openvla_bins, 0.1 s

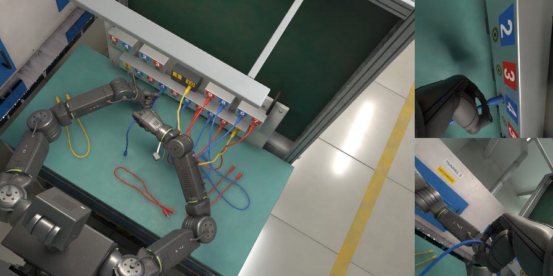R -253 -69 1542, -66 -20 72, -41 -72 -57, 0, tips 15 30 90, 16 44 92, 5 38 53, -8 36 47, -18 35 43. L -188 -164 1752, 93 2 37, 36 -21 -91, 0, tips 15 -31 90, 16 -45 92, 5 -38 53, -9 -36 47, -18 -35 42. Base. Camera 1710, 13 -37 -92

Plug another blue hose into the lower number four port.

128 128 128 128 128 128 1 128 128 128 128 128 128 128 128 128 128 128 128 128 128 128 128 128 128 128 128 128 0 127 136 133 126 119 134 128 128 129 129 129 131 128 128 129 128 128 128
